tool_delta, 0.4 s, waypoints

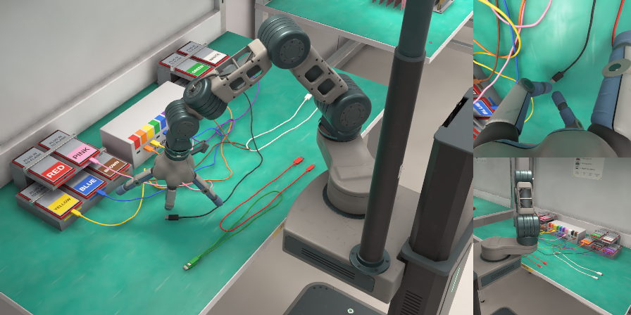R -173 1138 1183, -18 98 0, 2 0 -100, 6, tips 0 -13 157, 125 0 138, 0 13 157, -124 0 138. Base. Camera 1201, 0 64 77, 100 0 0

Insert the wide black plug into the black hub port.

R514501537499500499499t500500500i500500500m500500500r500500499 B500500500
